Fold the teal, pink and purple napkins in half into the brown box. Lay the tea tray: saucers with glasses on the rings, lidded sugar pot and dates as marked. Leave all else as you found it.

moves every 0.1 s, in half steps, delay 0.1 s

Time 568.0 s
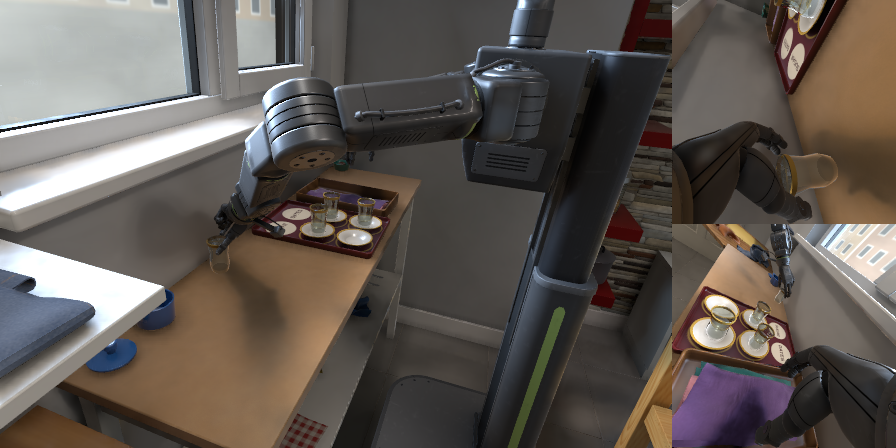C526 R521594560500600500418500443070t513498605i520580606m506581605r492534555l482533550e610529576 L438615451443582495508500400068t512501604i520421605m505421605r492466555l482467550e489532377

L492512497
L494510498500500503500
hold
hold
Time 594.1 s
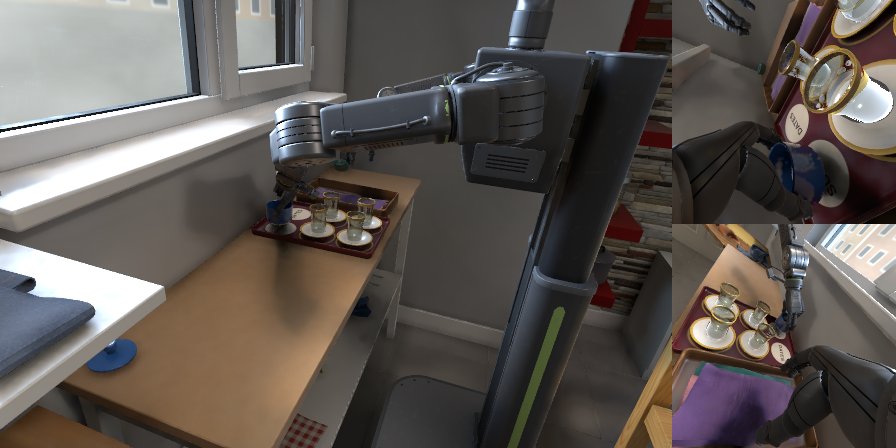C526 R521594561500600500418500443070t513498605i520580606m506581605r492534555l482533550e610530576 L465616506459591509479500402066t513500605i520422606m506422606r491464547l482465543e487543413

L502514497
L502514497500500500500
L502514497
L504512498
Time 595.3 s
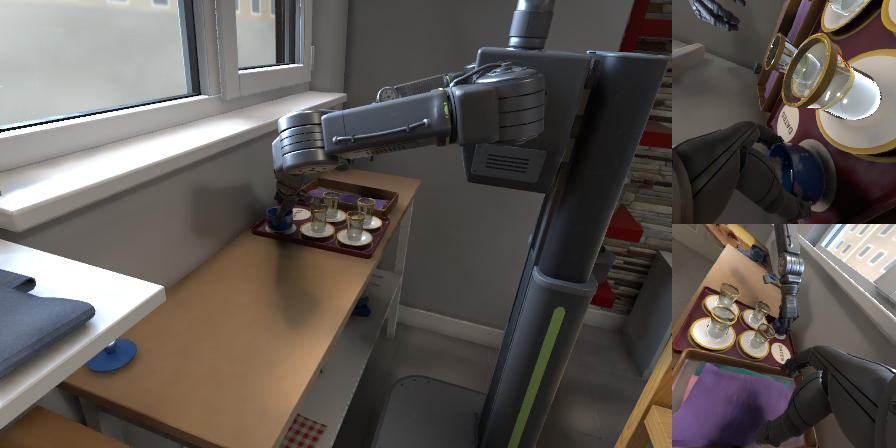C526 R521594560500600500418500443070t513498605i520580606m506581605r492534555l482533550e610530576 L465621506459591509479500402066t512501604i519422606m506422606r491464547l482465543e488546414

Lt502483501
hold
hold
hold
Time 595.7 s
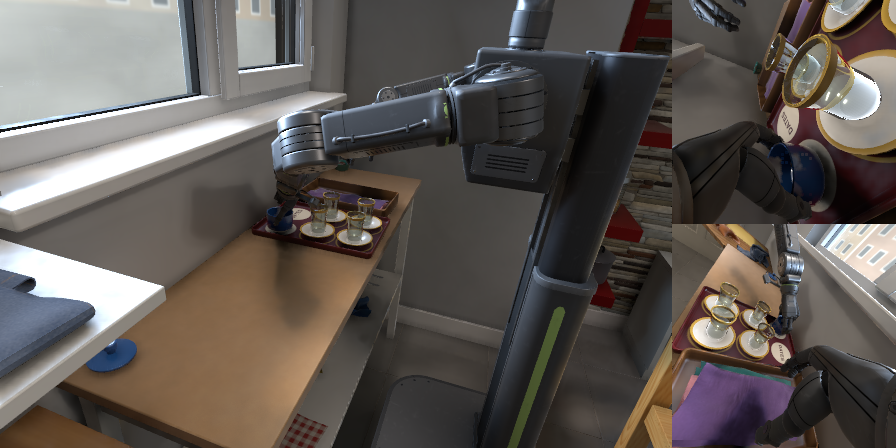C526 R521594561500600500418500443070t513498605i520580606m506581605r492534555l482533550e610530576 L465621506459591509479500402066t513500605i519422606m506422606r491464547l482465543e488546414

Lt500491501i500505500m500505500
Lt500499500i500501500m500501500
Lt500501500i500499500m500499500
Lt500501500i499498500m500498500
L501498498t500502500i499498500m500498500
Lt500502500i500498500m500497500
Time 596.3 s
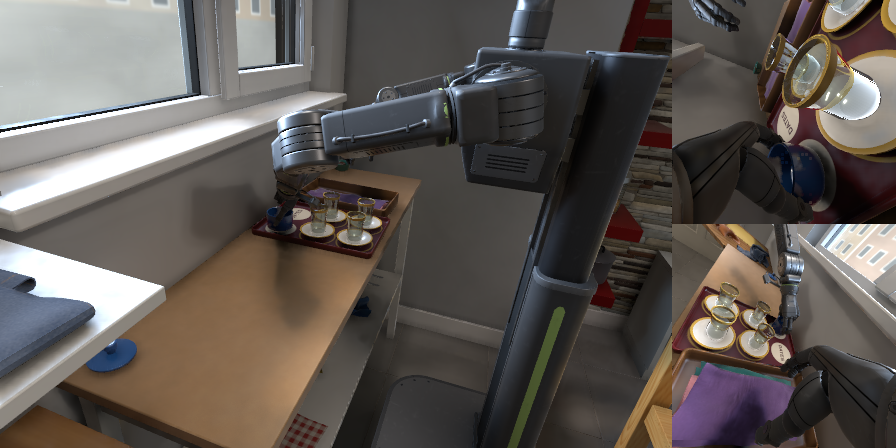C526 R521594560500600500418500443070t513498605i520580606m506581605r492534555l482533550e610530576 L465621505459591509479500402071t513503604i519420606m506419606r491464547l482465543e488546414

Lt500504500i500498500m500497500
hold
hold
hold
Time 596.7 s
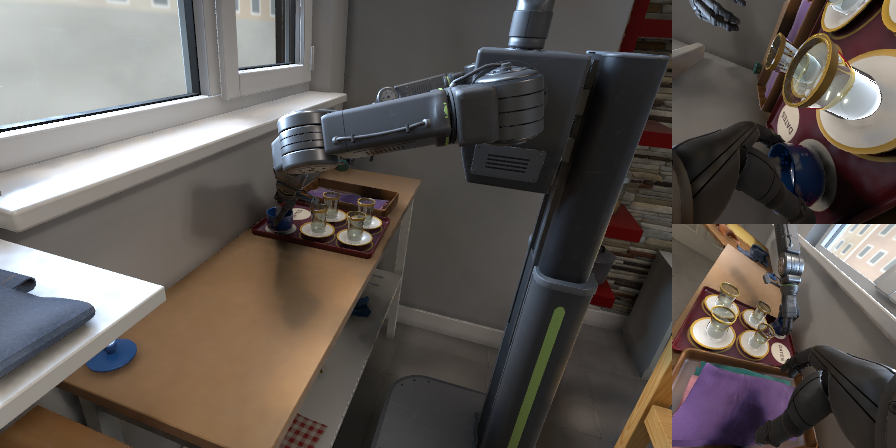C526 R521594561500600500418500443070t513498605i520580606m506581605r492534555l482533550e610530576 L465621506459591509479500402078t513507604i519418606m506417606r491464547l482465543e488546414

Lt500503499i500495499m500494500r500501502l500501502
Li501494499r500502505l500501504
Li501495499r500500504
Lr500500502
Li500499500r500500502l500500501
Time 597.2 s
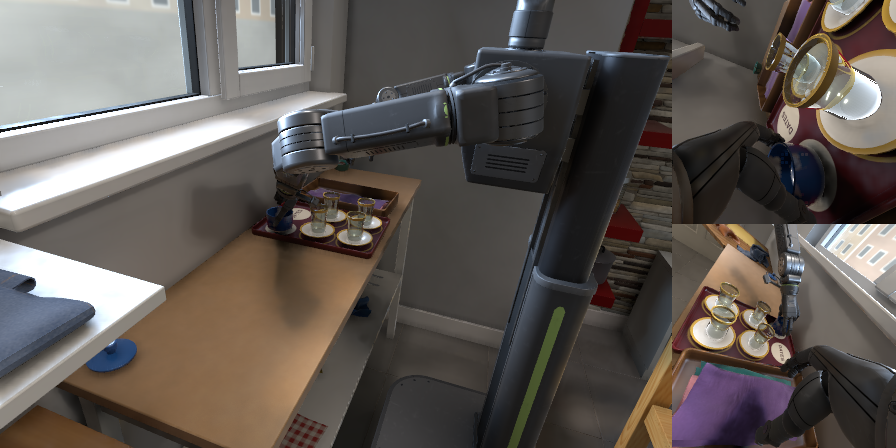C526 R521594561500600500418500443070t513498605i520580606m506581605r492534555l482533550e610530576 L465621506459591509479500402081t512510603i520412604m506411606r491465551l482466547e488546414

Ll500500501
hold
Lr500500502l501500501
Ll501500501
Lr500500502l500500501
Ll500500501
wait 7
L502494497
L502486497
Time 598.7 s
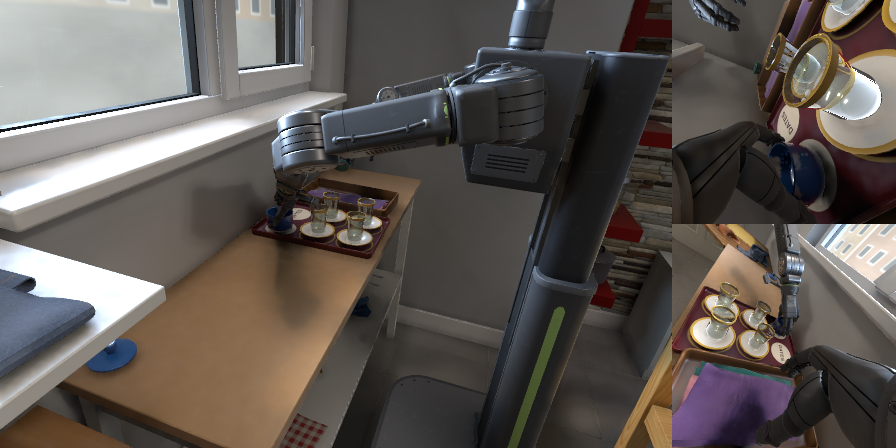C526 R521594561500600500418500443070t513498605i520580606m506581605r492534555l482533550e610530576 L465621506459591509479500402081t512510603i520411604m506411606r491466555l482466549e488546414

L504476495
L505468496
L506462495
L506458495
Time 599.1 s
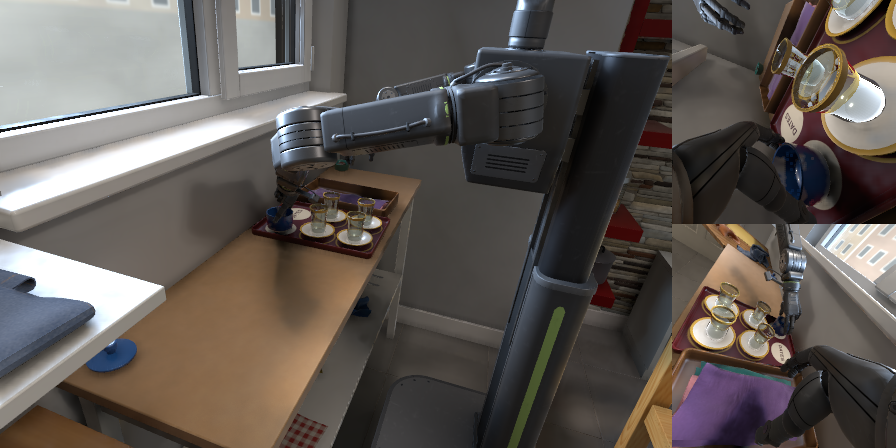C526 R521594561500600500418500443070t513498605i520580606m506581605r492534555l482533550e610530576 L466617505459591509479500402081t512510603i520411604m506411606r491466555l482466549e487544413

L506458492
L504458485500498500500t500499500i500501500m500501499
L498464463501494498500
L489468436500488497500t500498501i500502501m500502500
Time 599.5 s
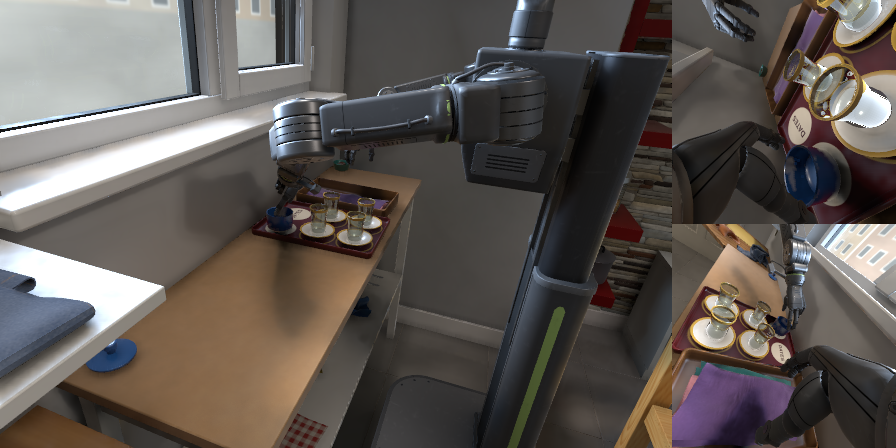C526 R521594561500600500418500443070t513498605i520580606m506581605r492534555l482533550e610530576 L466610503459591509480500402081t513509603i520412604m506412605r491466555l482466549e486540409

L482474410500484497500
L476476390500480497500t500497501i500503501m500503500
L472480379500478497500e505486392
L470482373500476497500t500497501i500502500l501501501e510480393
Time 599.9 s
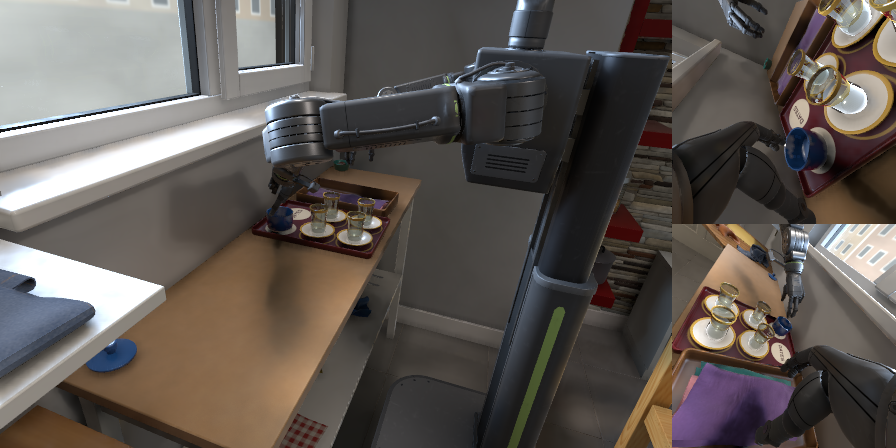C526 R521594560500600500418500443070t513498605i520580606m506581605r492534555l482533550e610530576 L462607486459591504490500400079t513507604i520415606m506415605r491466555l482467549e485539395

L465488369502476497500t500496501m500501500
L459494364502474497500t500490502i500503501m500504501r500500499l501500499
L451498361504472495500t500498500i500502500m500501500r500501500l501500500
L447502357502470494500t500497500i500503500m500503500l500500499
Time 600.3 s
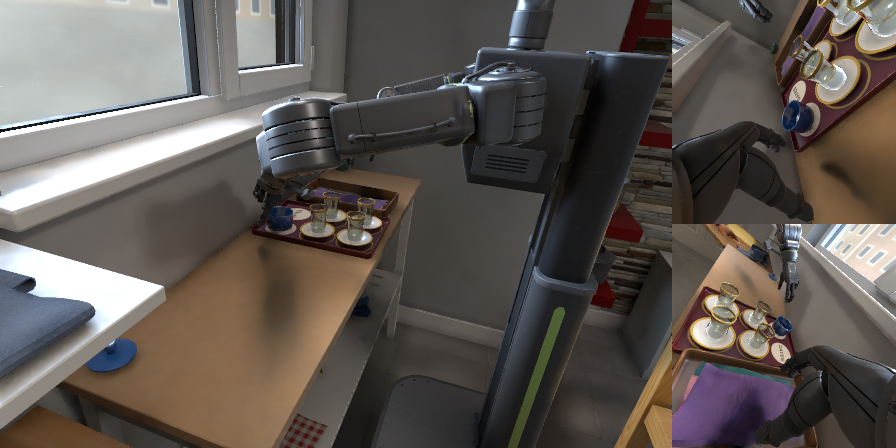C526 R521594560500600500418500443070t513498605i520580606m506581605r492534555l482533550e610530576 L456606469461592501502502400070t513500606i520418606m506417606r491466555l482467549e489537378

L443502355503470492500t500504499i500499500r500500501l500500501
L443504355505468494500t500499499i500503500m500505500
L443504355505468494500m500505500e540482422
L443504355505468494500t500497499i500505499m500505500
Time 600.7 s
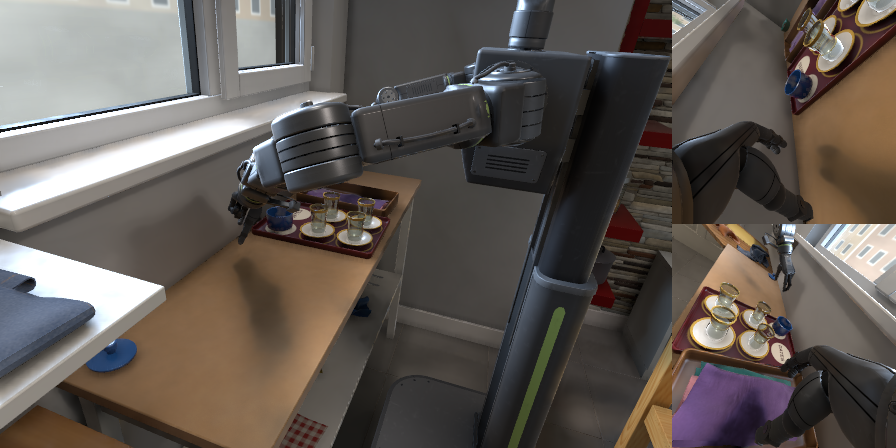C526 R521594560500600500418500443070t513498605i520580606m506581605r492534555l482533550e610530576 L448607447464593497519504402067t513500605i520421606m505422605r491466556l482467550e495535363

L442504353505468494500t500496500m500504500
L443504355505470494500t500495500i500503500m500505500
L442504353505468494500t500498500i500501500m500501500
L443502355505470494500t500494500i500503500m500502500r500500499l500500499
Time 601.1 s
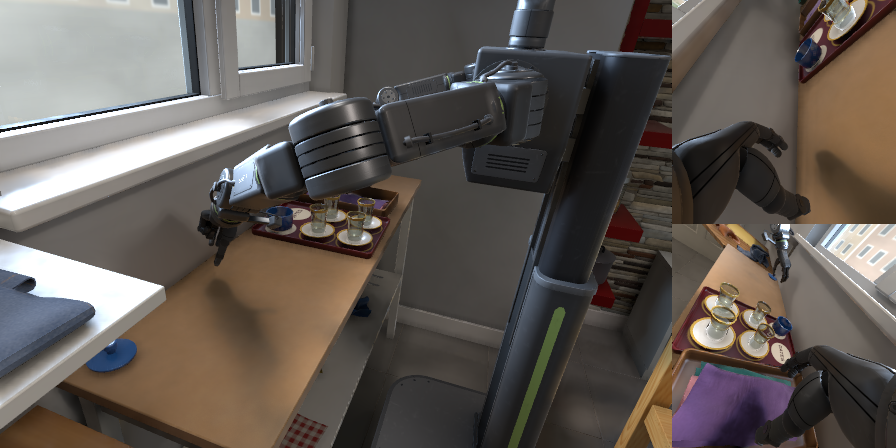C526 R521594560500600500418500443070t513498605i520580606m506581605r492534555l482533550e610529576 L439607424468595494535506406058t513496605i520424605m505427605r491466556l482467550e501532354

L442504356505470494500t500498500i500501500m500502500l500501500
L443504359504472495500t500495500i500505500m500505500l501500500
L441508373502476497500l500500501
L443512387502482497500t500496500i500504500m500504500
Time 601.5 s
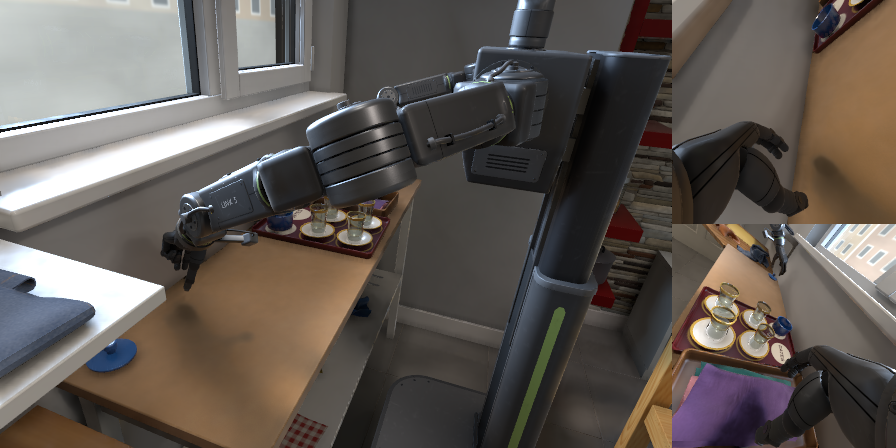C526 R521594560500600500418500443070t513498605i520580606m506581605r492534555l482533550e610529576 L430608403473596492548506413049t513491605i520429605m505430605r491466555l482467550e506532349

L442516405t500499500i500501500m500501500
L441518416t500493500i500503500m500504500r500500499l500500499
L442522425t500498500i500504500m500502500r500500501l501500500
L444522429t500495500i500503500m500503500r501500500l501500499
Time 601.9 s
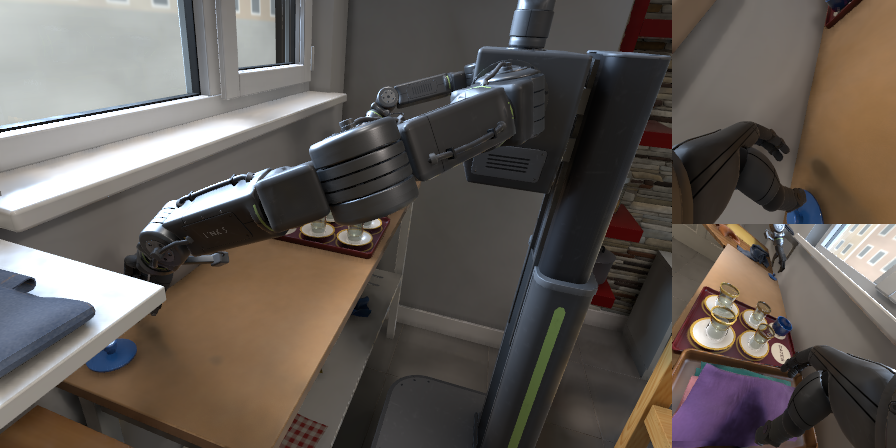C526 R521594560500600500418500443070t513498605i520580606m506581605r492534555l482533550e610529576 L419612388474596491552506415041t513487605i519433605m505434605r492466555l482467550e505537350

L453518440t500501500m500501500r500500501l501500500
L466514453i500501500
L479508471m500499500
hold
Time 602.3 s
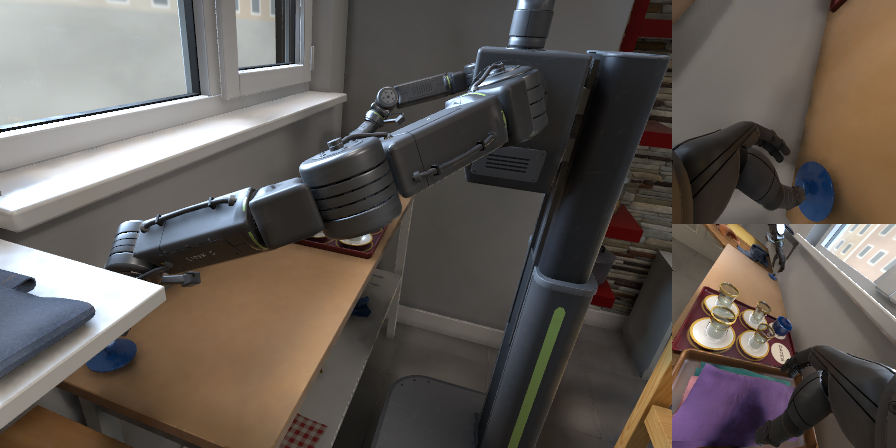C526 R521594560500600500418500443070t513498605i520580606m506581605r492534555l482533550e610529576 L414614381474596492552507415041t513487605i519434605m505435605r492466556l483467550e503543355

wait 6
L502498501
hold
hold
L502500501
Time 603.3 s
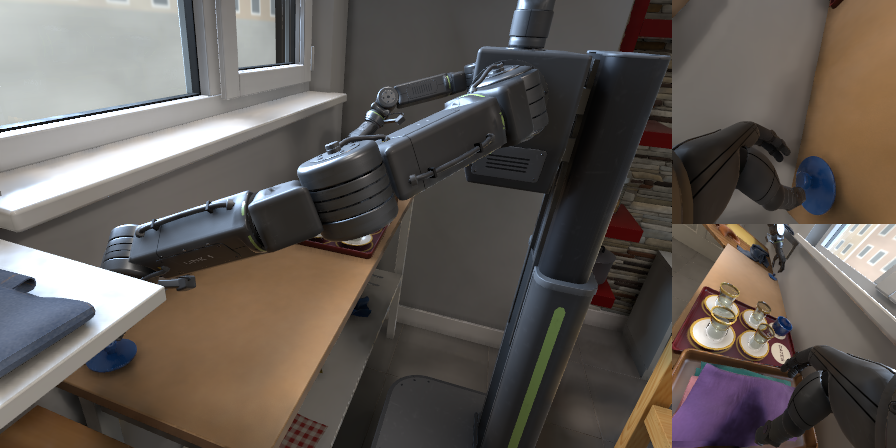C526 R521594560500600500418500443070t513498605i520580606m506581605r492534555l482533550e610529576 L413614380474596491552507415041t513487605i519434605m505434605r492466556l483467550e502543355

L500504500
L498508499
L498510499
L497512498
L497512498
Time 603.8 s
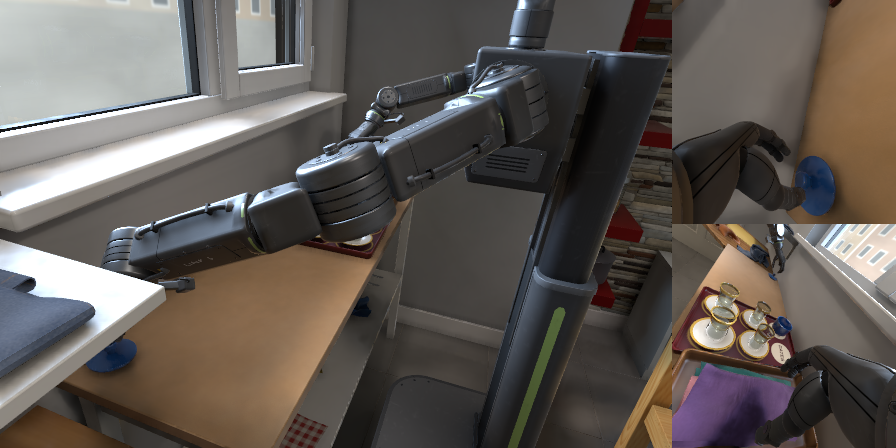C526 R521594560500600500418500443070t513498605i520580606m506581605r492534555l482533550e610529576 L413616380474596491552507415041t513487605i519434605m505434605r492466556l483467550e502545356

L496512499
L497514500
L496514499499500502500
L497514498
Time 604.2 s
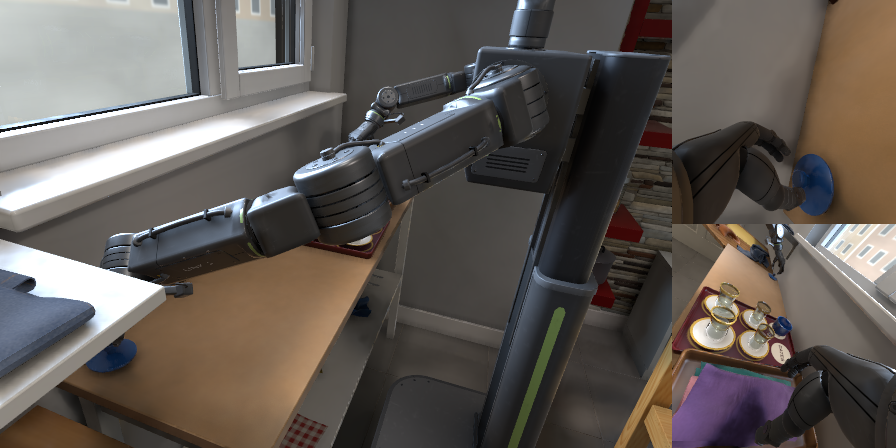C526 R521594560500600500418500443070t513498605i520580606m506581605r492534555l482533550e610529576 L412618380474596491552507415041t513487605i519434605m505434605r492466556l483467550e501547359

L497514498
L496512499
L496512499
L496512499
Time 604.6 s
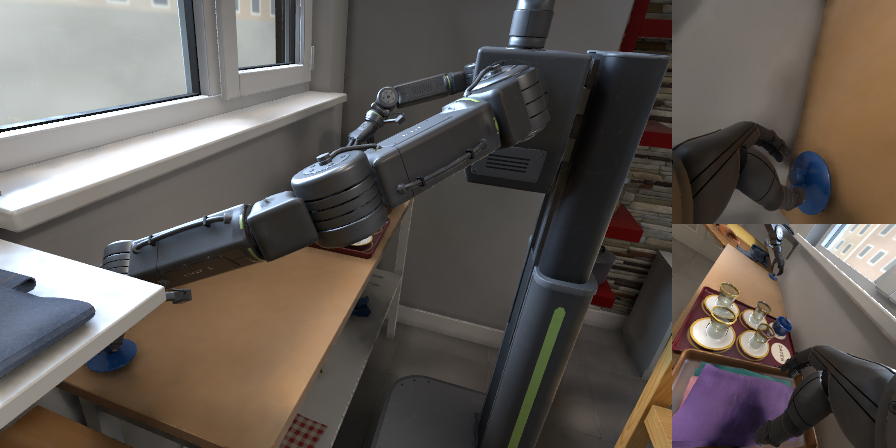C526 R521594560500600500418500443070t513498605i520580606m506581605r492534555l482533550e610529576 L411620380473596491552507415041t513487605i519434605m505434605r492466556l483467550e500549361

L497514498
L497512498
L498510499
L500506500
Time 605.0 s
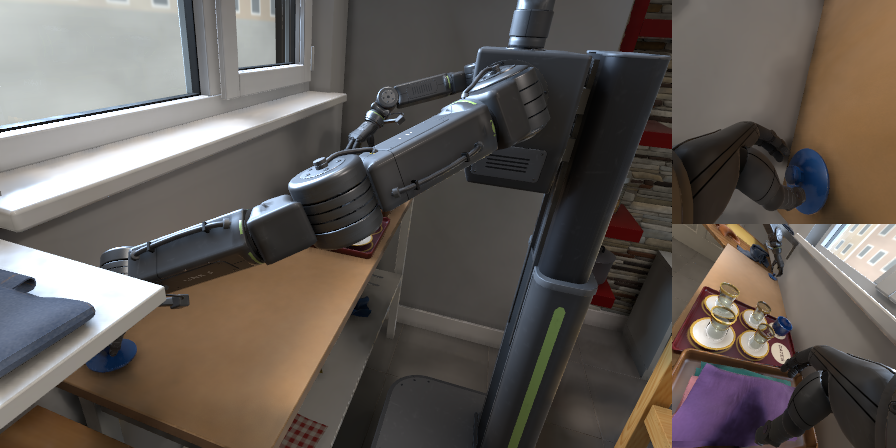C526 R521594560500600500418500443070t513498605i520580606m506581605r492534555l482533550e610529576 L410622380473596491552507415041t513487605i519434605m505434605r492466556l483467550e499551364

L501504498
hold
hold
hold
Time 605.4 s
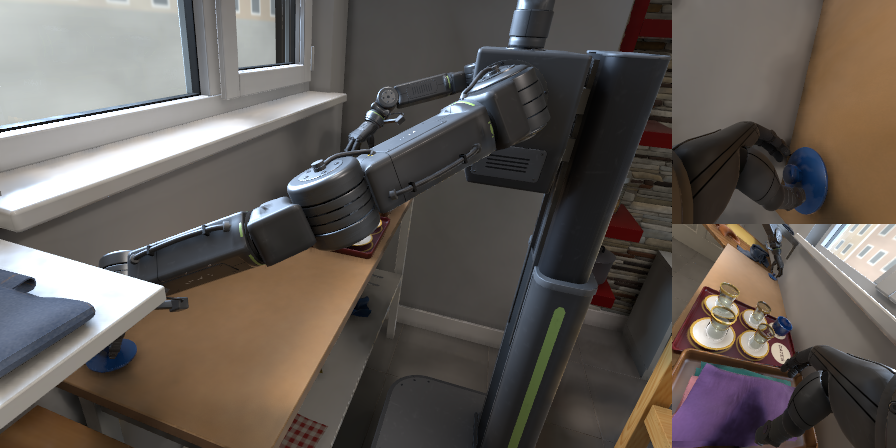C526 R521594560500600500418500443070t513498605i520580606m506581605r492534555l482533550e610529576 L410623380473596491552506415040t513487605i519435605m505435605r492466556l483467550e499551364

Lt500497500i500503500m500504500
Li500502500m500502500
L501500498t500492499i500504499m500504499r500500498l500500499
Lt500496500i500504500m500504500r500500499l499500500
Lt500496500i500505500m500505500r500500501
L503498500t500497500m500504500r500500501l500500501
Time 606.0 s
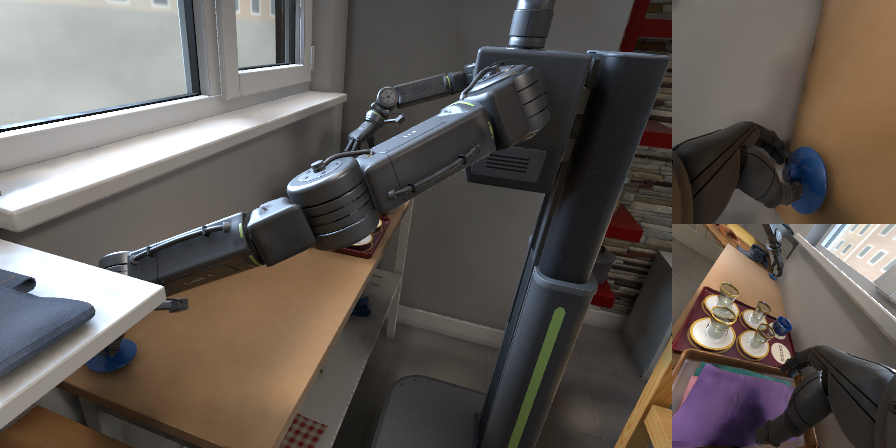C526 R521594560500600500418500443070t513498605i520580606m506581605r492534555l482533550e610529576 L410623379473596491552506415028t513481604i519440605m505441605r492466555l482467550e499551365

Lt500496500i500505500m500505500
Lt500496500i500505500m500505500
Lt500496500i500505500m500505500
Lt500496500i500505500m500505500
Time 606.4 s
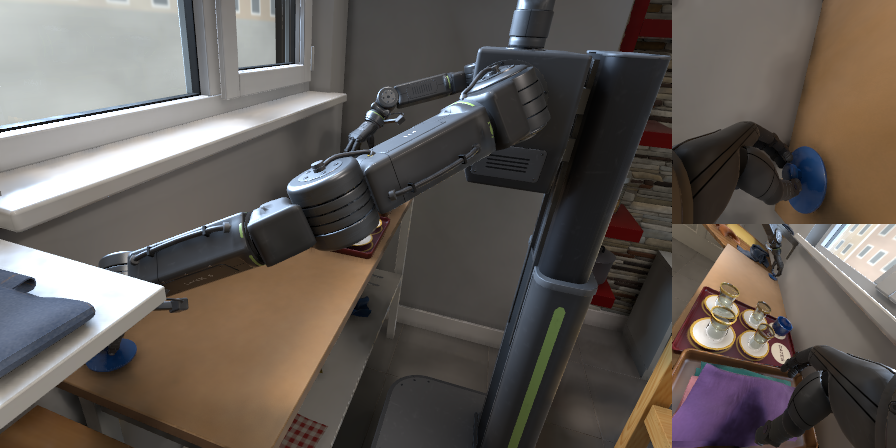C526 R521594560500600500418500443070t513498605i520580606m506581605r492534555l482533550e610529576 L410623379473596491552506415018t513477604i519446605m505446605r492466556l482467550e499551365

Lt500496500i500505500m500505500
Lt500501500i500505500m500499500
Lt500499500i500502500m500501500
Lt500493498i500502499m500504498l500500499
Lt500489497i500503498m500506498r500500497l501500498
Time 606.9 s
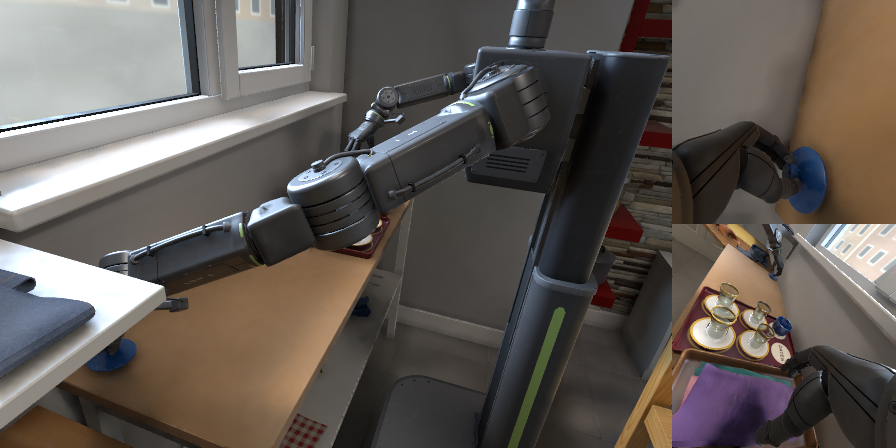C526 R521594560500600500418500443070t513498605i520580606m506581605r492534555l482533550e610529576 L410623379473596491552506415015t513476604i520449605m506447605r492466555l482467549e499551365

hold
Li499504499l501500498
Lr500500498l501500498
Lr500500498
Lt501491498r500500498l500500498
hold
Lr500500498l500500498
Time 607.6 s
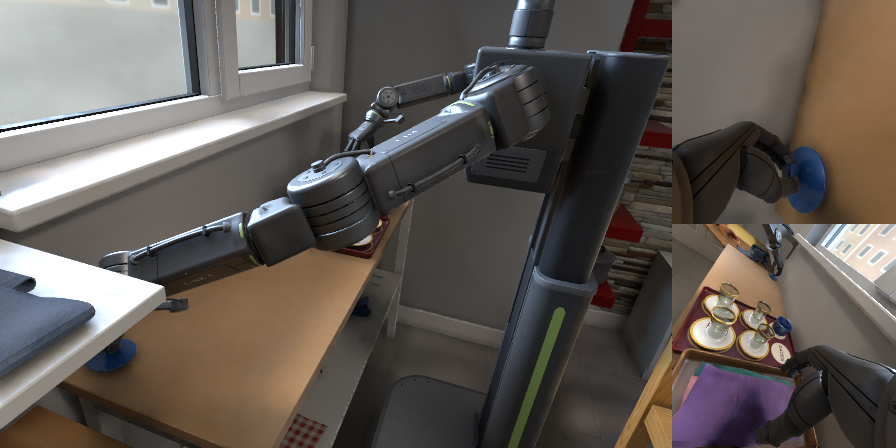C526 R521594560500600500418500443070t513498605i520580606m506581605r492534555l482533550e610529576 L410623379473596491552506415014t513475604i520450605m506447606r492466551l482467546e499551365

hold
hold
L503496500r500499498l500499499
L504492501
L506484499e503482487
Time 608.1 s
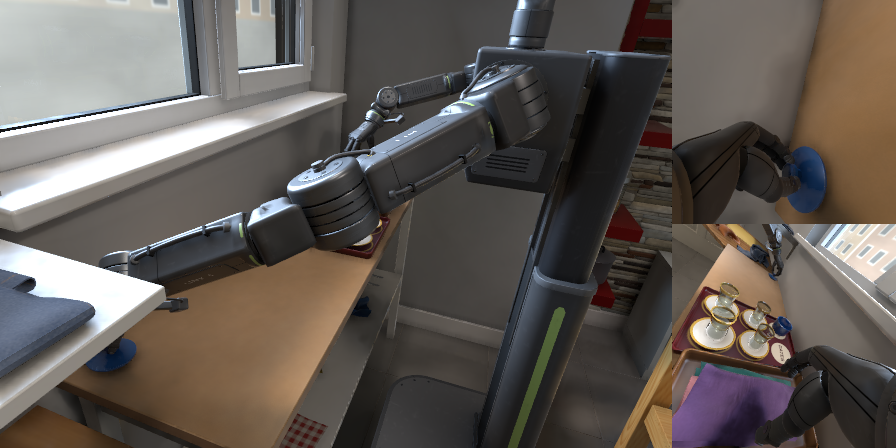C526 R521594560500600500418500443070t513498605i520580606m506581605r492534555l482533550e610529576 L410623380473596491552506415014t513475604i520450605m506447606r492466548l482466544e499551364

L509478502
L515472507
L521468516r499499499l500499499
L528464529502502501500
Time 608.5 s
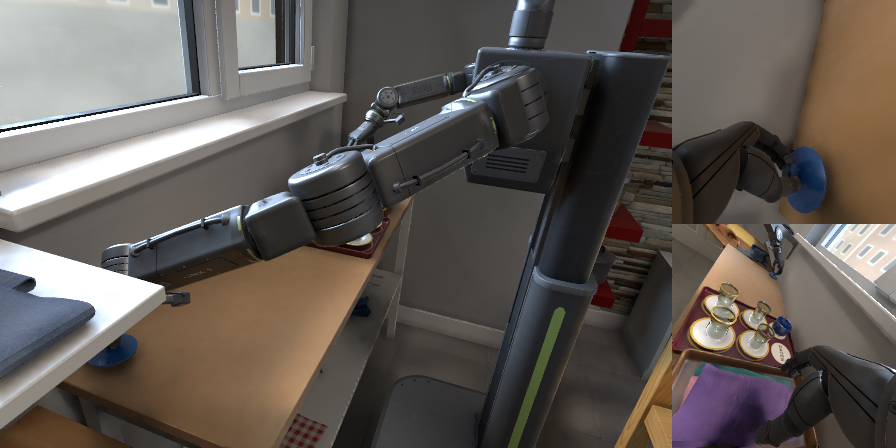C526 R521594560500600500418500443070t513498605i520580606m506581605r492534555l482533550e610530576 L412619381473596491552506415014t513475604i520450605m506447606r492465548l482466543e500547360

L535464543502504501500
L543466556502506501500
L548468565500508500500t500490498m499506498r500499500
L553468572500508500500t501489497i499505499
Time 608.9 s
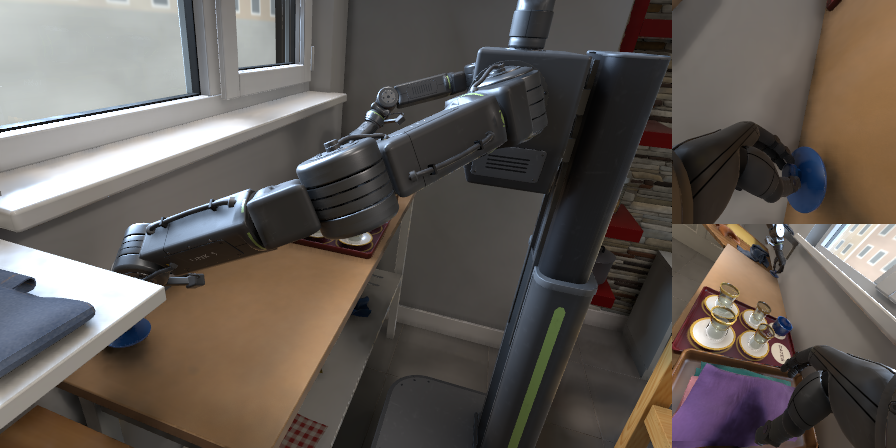C526 R521594560500600500418500443070t513498605i520580606m506581605r492534555l482533550e610530576 L418614389472596491550507414014t513475605i520450605m505448606r491464547l482465543e503541354

L555468573500508500500t501487496i499505498m500507497e504456482
L555468576500508500500m500507497e503456487
L553470582501510498500t500488496e494460498
L554474590501510498500e491460505
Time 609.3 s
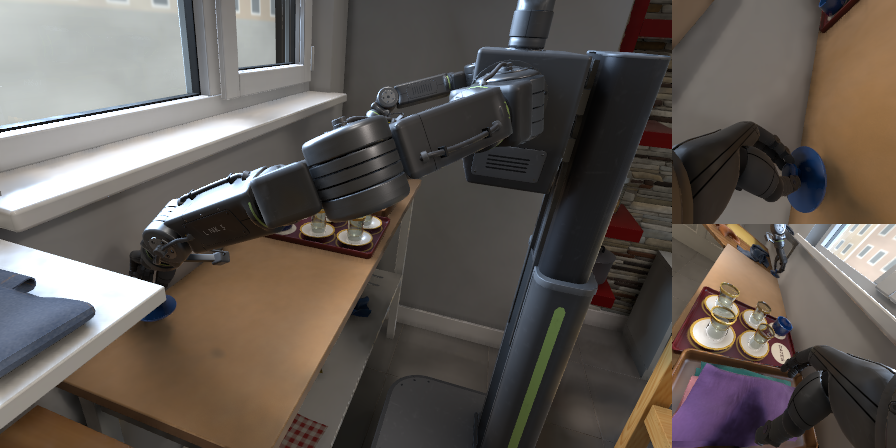C526 R521594560500600500418500443070t513498605i520580606m506581605r492534555l482533550e610530576 L424610399472596492547507412014t514475604i520450605m505448606r491464547l482465543e504534351

L553478602501512498500e481462518
L554484613500512500500e471470531
L554488623500514500500e466474540
L555490629502514501500
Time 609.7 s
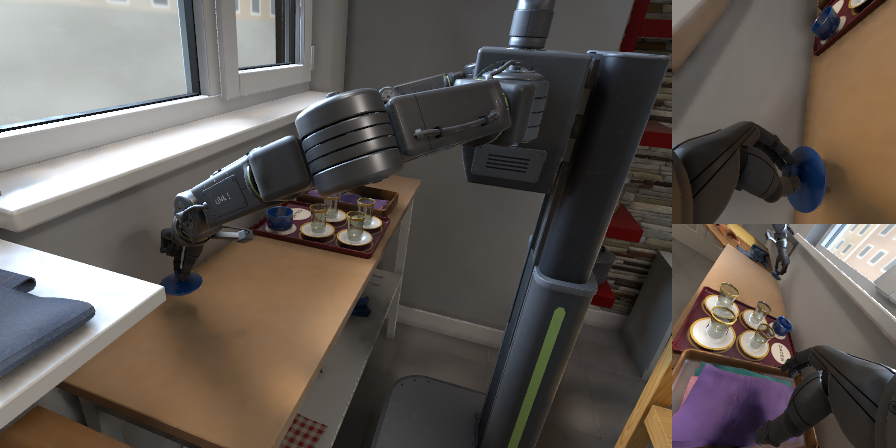C526 R521594560500600500418500443070t513498605i520580606m506581605r492534555l482533550e610530576 L432608416471596494541506409014t513475604i519450605m505448606r491464547l482465543e501529354

L555490631503514500500
L554490633503514500500t500492498i500503499m500505498
L552490632501512498500
L552490632500512500500
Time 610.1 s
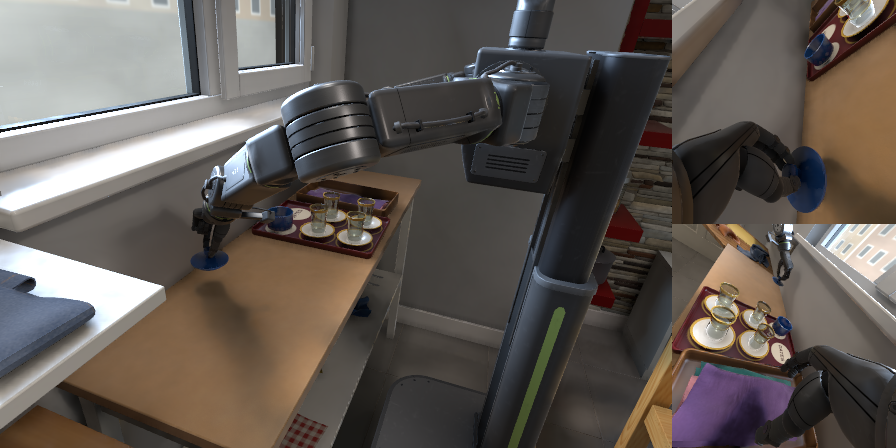C526 R521594560500600500418500443070t513498605i520580606m506581605r492534555l482533550e610530576 L440606436472596496534507406014t513475604i520450605m505448606r491464547l482465543e496530361

L552490632500514500500
L552490632502514501500e465516574
L552490632502514501500
L552492632502514501500
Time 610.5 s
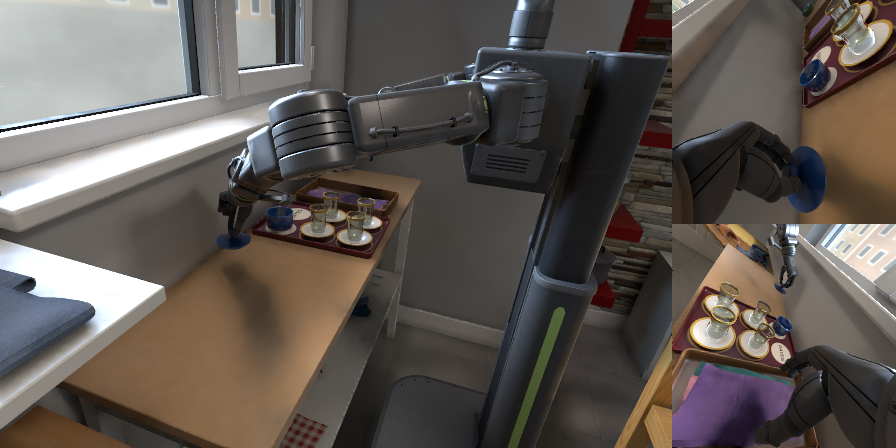C526 R521594560500600500418500443070t513498605i520580606m506581605r492534555l482533550e610530576 L448605459471596498527506404014t513475605i520450605m505448606r491464547l482465543e490533372

L552492629502514501500
L549492622500512500500
L547494615500510500500
L540494605e485512587
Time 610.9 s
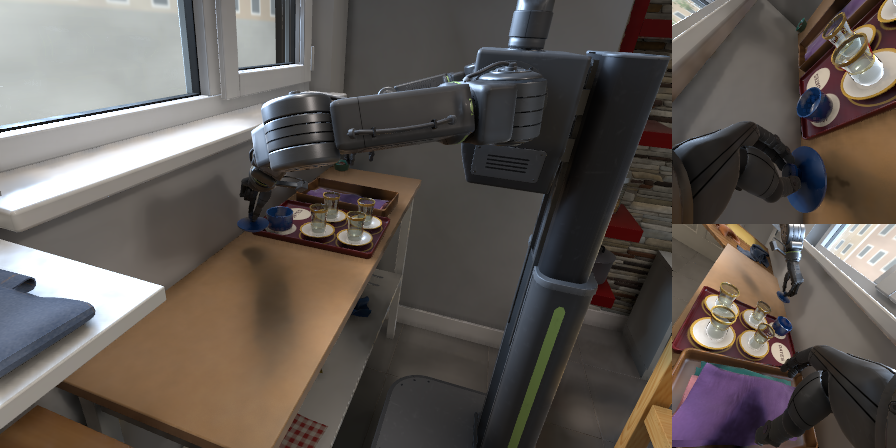C526 R521594560500600500418500443070t513498605i520580606m506581605r492534555l482533550e610530576 L455604476471596500521506402014t513475605i520450605m505448606r491464547l482465543e486535386

L536498594502506501500e489510583
L529498583
L527500576
L526500574
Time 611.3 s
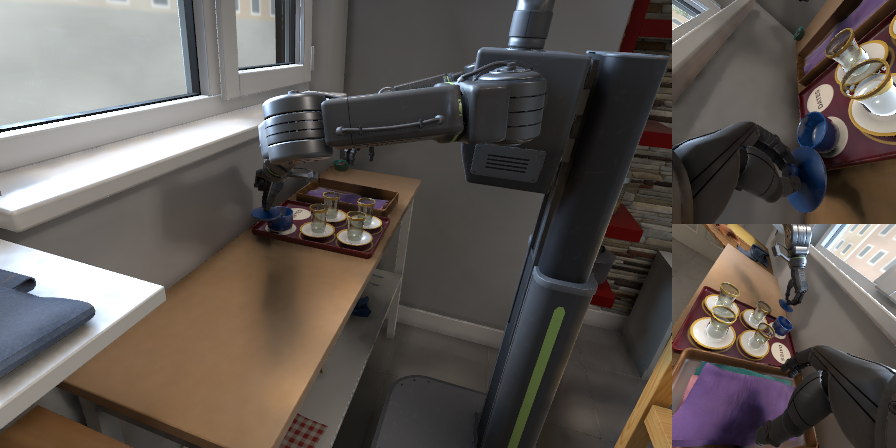C526 R521594561500600500418500443070t513498605i520580606m506581605r492534555l482533550e610530576 L460604492471596501518506402014t513475605i520450605m505448606r491464547l482465543e485537397

L524500570
L521504564
L520506556
L517510544
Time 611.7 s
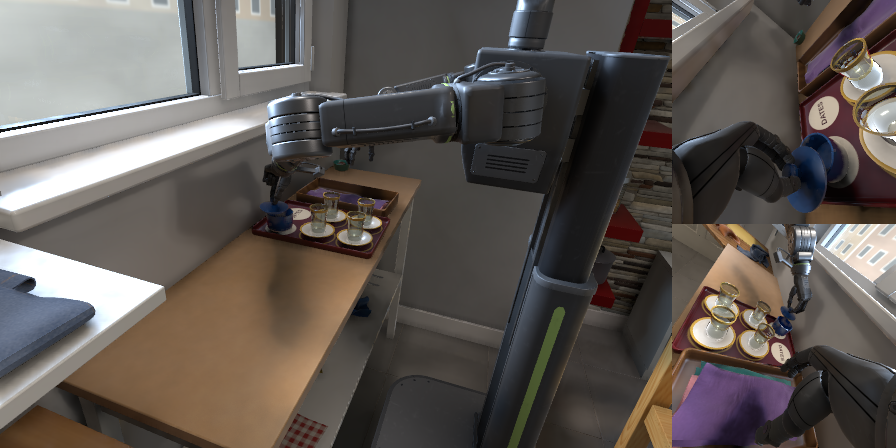C526 R521594561500600500418500443070t513498605i520580606m506581605r492534555l482533550e610530576 L463605502471596501518507402014t513475605i520450605m505448606r491464547l482465543e485539407

L514512531
L510510520
L506508512
hold
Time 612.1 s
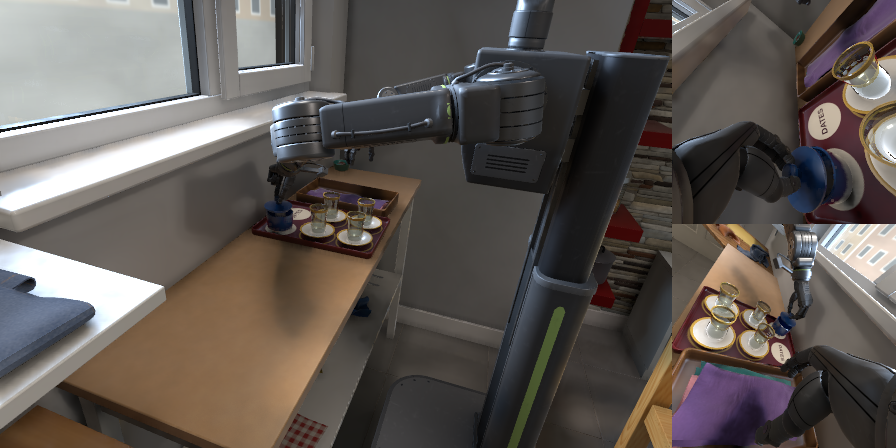C526 R521594561500600500418500443070t513498605i520580606m506581605r492534555l482533550e610530576 L464607505471596501518507402014t513475605i520450605m505448606r491464547l482465543e486541411

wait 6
L501498496
hold
hold
L502498497
hold
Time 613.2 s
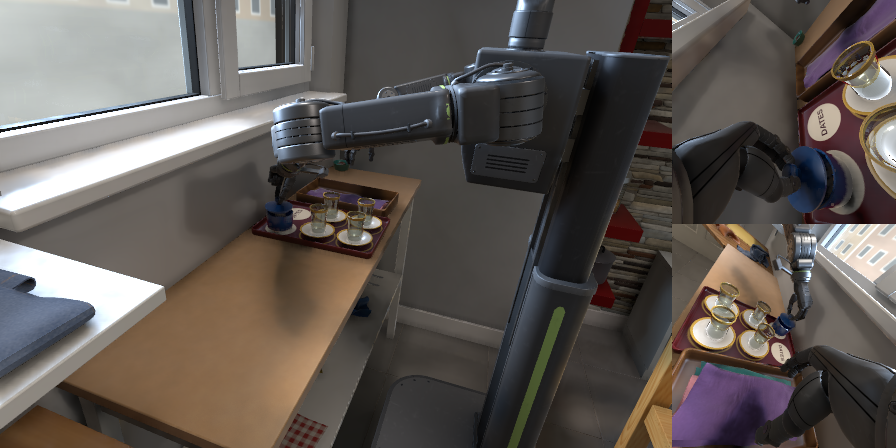C526 R521594561500600500418500443070t513498605i520580606m506581605r492534555l482533550e610530576 L464607506471596501518507402014t513475605i520450605m505448606r491464547l482465543e486542412

hold
L502500497
L504500498501500498500
L504502498
L504504498500498497500
L504506498
L504506498
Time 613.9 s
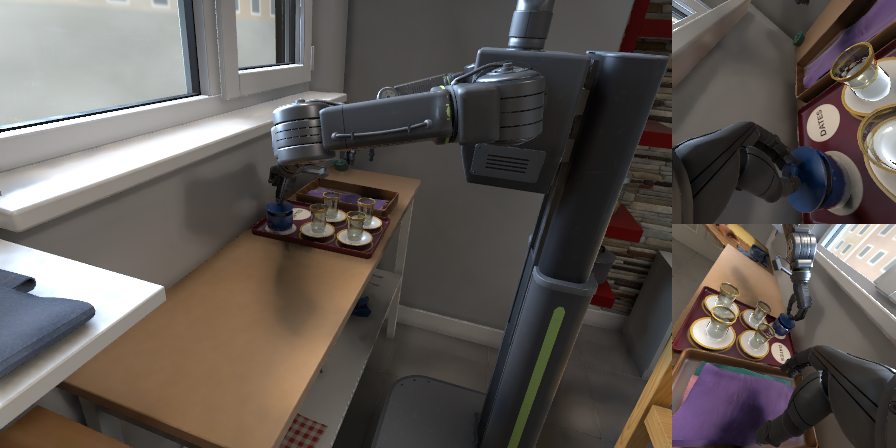C526 R521594561500600500418500443070t513498605i520580606m506581605r492534555l482533550e610530576 L465608506472596501519507402014t513475605i520450605m505448606r491464547l482465543e486542412

L502506497
L502506497
L501506498
L501506498
